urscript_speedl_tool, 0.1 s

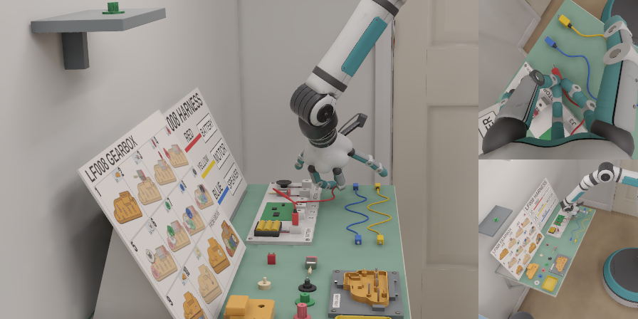R 197 476 1680, 25 79 57, -33 62 -71, 4, tips 0 -7 144, 96 -31 141, 8 7 146, -8 8 145, -97 -31 141. Camera 521, -1 24 97, 100 4 0

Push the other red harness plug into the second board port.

speedl(in_tool([-0.005, 0.009, -0.055, -0.64, 0.03, 0.47]), a=5)
rq_move(255)
set_thumb([0.000, 0.000, 0.000])
set_index([0.000, 0.000, 0.000])
set_middle([0.000, 0.000, 0.000])
set_ring([0.000, 0.000, 0.000])
set_little([0.000, 0.000, 0.000])
